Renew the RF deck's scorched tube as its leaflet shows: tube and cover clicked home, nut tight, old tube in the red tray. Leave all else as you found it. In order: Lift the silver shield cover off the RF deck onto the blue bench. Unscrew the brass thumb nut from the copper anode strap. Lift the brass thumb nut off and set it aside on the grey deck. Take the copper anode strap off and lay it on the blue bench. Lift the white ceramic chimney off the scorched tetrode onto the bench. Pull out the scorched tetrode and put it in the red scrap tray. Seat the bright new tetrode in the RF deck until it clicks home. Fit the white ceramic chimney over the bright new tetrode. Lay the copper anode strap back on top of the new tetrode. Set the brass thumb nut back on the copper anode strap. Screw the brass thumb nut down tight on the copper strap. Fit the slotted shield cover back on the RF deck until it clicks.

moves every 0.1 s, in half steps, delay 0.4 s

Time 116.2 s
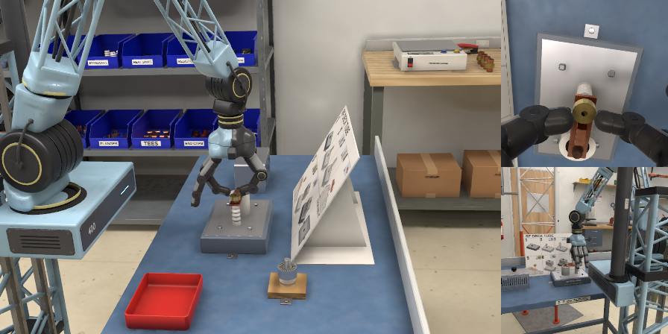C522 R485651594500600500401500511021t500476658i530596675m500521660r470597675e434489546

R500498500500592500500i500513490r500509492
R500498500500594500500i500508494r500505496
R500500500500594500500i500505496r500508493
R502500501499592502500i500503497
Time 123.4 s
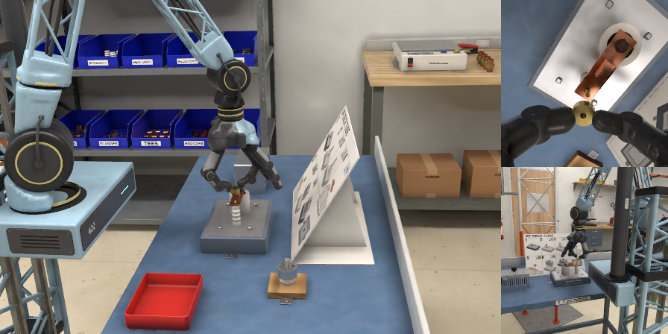C522 R486646590500600500592500540016t500479659i530609670m500518660r470601673e420485562

R499552479498536499500t500518488i500502498r500497501
R503556482500532500500
R502556486501524498500
R499550489501516498500i500505497r500499501
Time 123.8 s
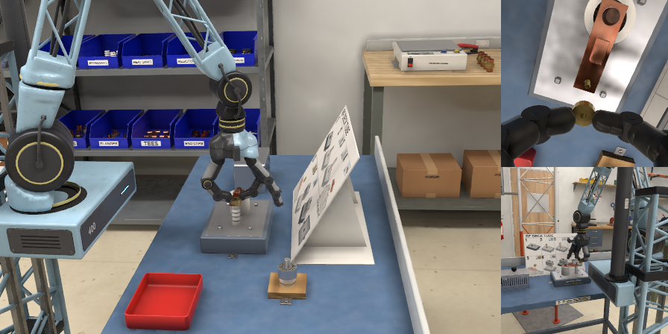C522 R486652585500600500599500513016t500479659i530605672m500518660r470599674e424486563

R499536498
R498520499
hold
hold
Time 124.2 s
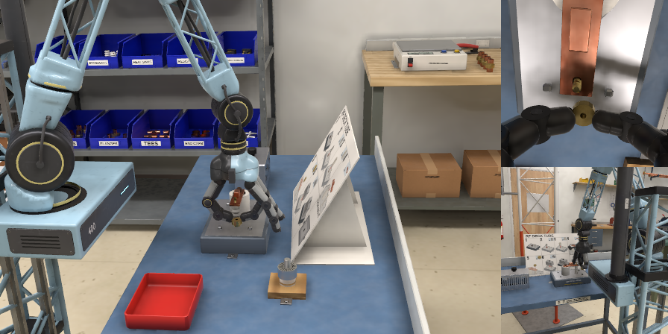C522 R487664582500600500600500492016t500479659i530602674m500518660r470596675e435491566

R498502499500500500500t500510494m500484492
R498500499500502500500t500501500i500499500m500498500
R498498499t500499500m500501500
R500492500500498500500
R500480500t500498500i500503498
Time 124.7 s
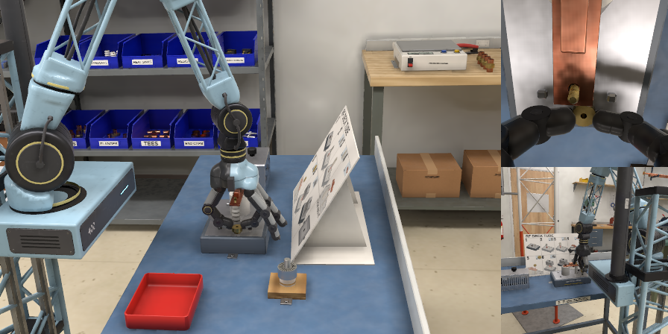C522 R487667582500600500599500490016t500479658i530607671m500518660r470595676e440493568

R500468500t500498500m500502500
R500464500t500495500i500507496m500505500r500510495
R500466500t500496500i500512492r500517491
R500478500t500498500i500518487r500517490
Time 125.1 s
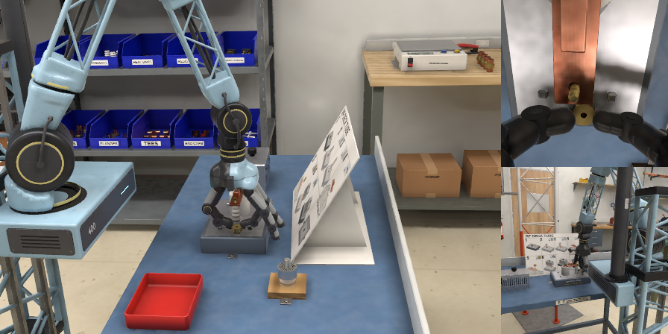C522 R486667581500600500599500489017t500478658i530602674m500518660r470595676e439493567

Ri500513490r500516489
Rr500514489
Ri500505496r500511491
Ri500507495
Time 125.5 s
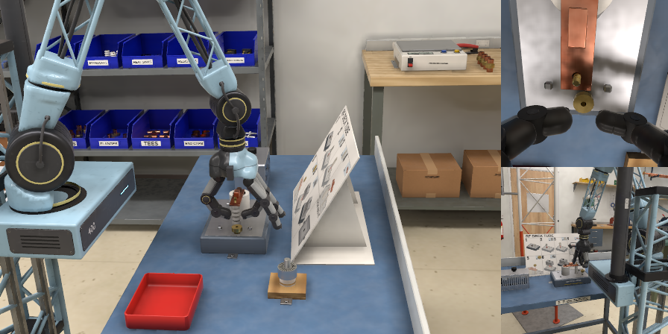C522 R486660582501600500599499490024t500475658i530606672m500522660r470603672e432489565

Rt500492508m500508507
Rt500474518i500506495m500528518r500502499
Rt500449520i500505496m500552519
Rt500447512i500504496m500557510
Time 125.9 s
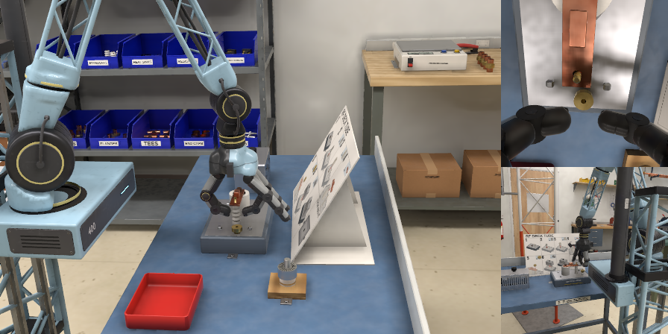C522 R486659582501600500599500490026t500474658i530615666m500524660r470621660e431489565

Rt500456501
Rt500475496i500503497m500519497
Ri500505496m500506498
hold
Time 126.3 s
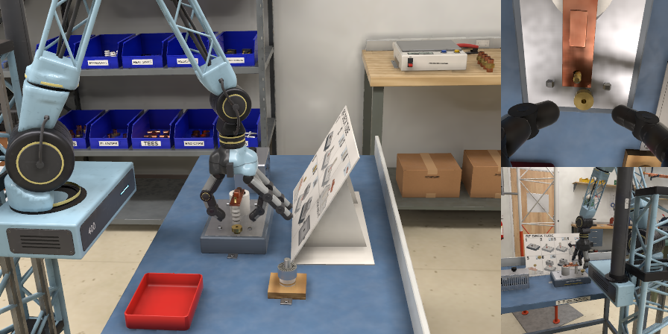C522 R486659582500600500599500490074t500452675i530622660m500550678r470625656e431489565

Rt500500499i500503497m500499499
R499496502t500504500m500495500
R499492504t500507500m500492500
R500488506t500510500m500490500
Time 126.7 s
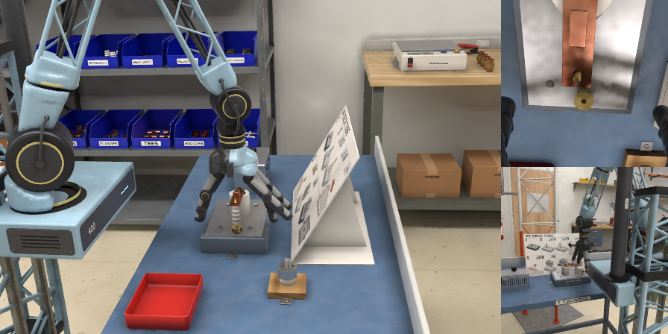C522 R486659582500600500599500490152t500409677i530622660m500589678r470625657e431489565

R500486506t500511500m500490500
R500482508t500509500m500490500
R499480510499500498500t500507500m500489500
R501476513t500506499m500489500
